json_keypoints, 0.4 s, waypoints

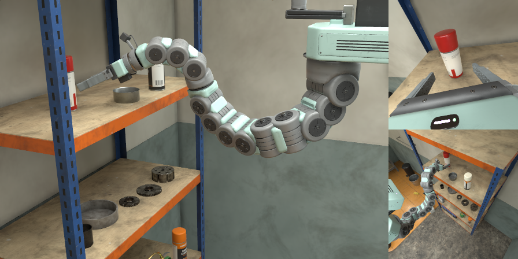R 834 220 1464, 87 27 -41, 30 -96 -1, 110. Base. Camera -90 1405 1762, 40 -86 -30, -91 -42 -2
{"arm": {"points": [729.7, 187.0, 1513.2, 814.8, 281.7, 1464.1, 853.2, 157.5, 1463.4]}, "base": [0.0, 0.0, 0.000]}

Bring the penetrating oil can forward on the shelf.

{"arm": {"points": [800.5, 209.2, 1513.1, 886.8, 303.1, 1464.6, 924.3, 178.7, 1464.7]}}
